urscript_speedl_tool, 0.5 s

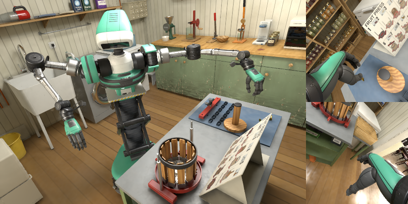R -476 672 789, 0 100 -1, 57 0 -82, 96, tips 15 -12 123, 21 105 125, 4 106 125, -12 107 122, -28 104 102. L 525 552 958, 1 100 0, -45 1 89, 22, tips 15 -28 124, 23 -65 125, 7 -65 126, -10 -40 66, -21 -39 60. Base. Camera 808, -5 50 86, 99 10 0

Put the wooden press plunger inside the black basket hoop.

speedl(in_tool([-0.001, 0.000, 0.000, 0.00, 0.00, 0.00]), a=5) # right
rq_move(0) # right
set_thumb([0.000, 0.000, 0.000]) # right
set_index([0.000, 0.000, 0.000]) # right
set_middle([0.000, 0.000, 0.000]) # right
set_ring([0.000, 0.000, 0.000]) # right
set_little([0.000, 0.000, 0.000]) # right
speedl(in_tool([0.000, 0.000, 0.000, 0.00, 0.00, 0.00]), a=5) # left
rq_move(197) # left
set_thumb([0.000, 0.000, 0.000]) # left
set_index([0.000, 0.000, 0.000]) # left
set_middle([0.000, 0.000, 0.000]) # left
set_ring([0.000, 0.000, 0.000]) # left
set_little([0.000, 0.000, 0.000]) # left
set_base([0.102, -0.211, 0.201])
